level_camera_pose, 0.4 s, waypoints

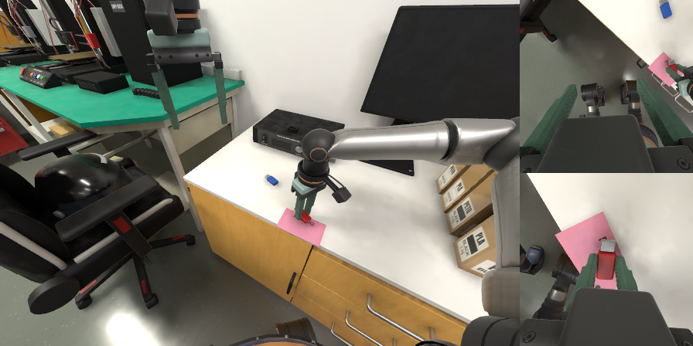R 123 428 315, 2 100 2, 86 -3 50, 23. L -117 154 334, 0 100 0, 97 0 25, 80. Camera 468, 0 66 75, 100 0 0
R531607329502600502586497550023 L471539333500600500597500525080

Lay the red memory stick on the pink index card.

R532612325502600501582498558000
